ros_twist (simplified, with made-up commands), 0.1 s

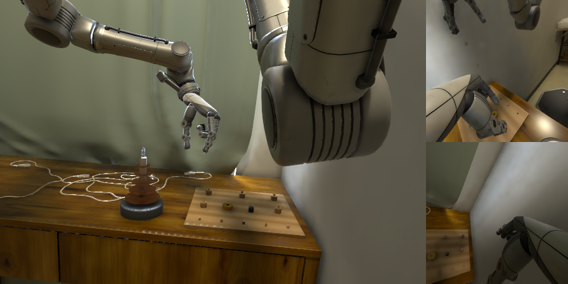R 562 13 370, 0 0 -100, 100 0 0, 104, tips 9 -10 133, 25 112 135, 7 113 135, -11 113 131. L 502 252 183, -26 -9 -96, -29 96 -1, 24, tips 14 -23 134, 17 -79 136, 7 -47 80, -11 -43 71. Camera 26 -244 323, 72 67 -18, 68 -73 7

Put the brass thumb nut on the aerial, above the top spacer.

right_twist: {linear: {x: 0.000, y: 0.000, z: 0.000}, angular: {x: 0.00, y: 0.00, z: 0.00}}
right_gripper: {position: 0.104}
right_thumb: {thumb_x: 0.000, thumb_y: 0.000, thumb_z: 0.000}
right_index: {index_x: 0.000, index_y: 0.000, index_z: 0.000}
right_middle: {middle_x: 0.000, middle_y: 0.000, middle_z: 0.000}
right_ring: {ring_x: 0.000, ring_y: 0.000, ring_z: 0.000}
left_twist: {linear: {x: 0.143, y: -0.106, z: -0.152}, angular: {x: 0.07, y: -0.13, z: 0.05}}
left_gripper: {position: 0.024}
left_thumb: {thumb_x: 0.000, thumb_y: 0.000, thumb_z: 0.000}
left_index: {index_x: 0.000, index_y: 0.000, index_z: 0.000}
left_middle: {middle_x: 0.000, middle_y: 0.000, middle_z: 0.000}
left_ring: {ring_x: 0.000, ring_y: 0.000, ring_z: 0.000}
